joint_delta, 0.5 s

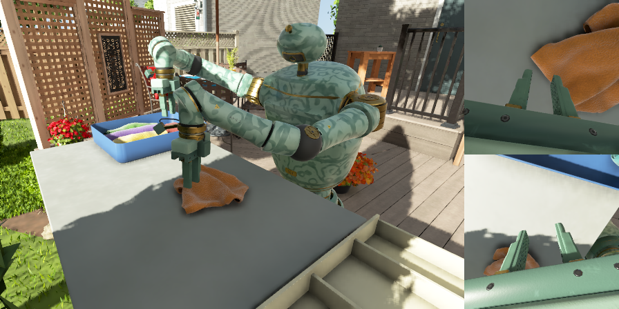R joints 138 50 -101 93 -112 124 61, 552 -279 990, 0 3 -100, -86 -50 -1, 40. L joints 100 4 -54 57 117 -145 -141, 670 73 895, 7 1 -100, -88 -46 -6, 29. Torso joints 151. Base. Camera 975 620 1232, -58 -72 -39, -78 62 1

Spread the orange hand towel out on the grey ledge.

L450469491514442544504483 B500500500
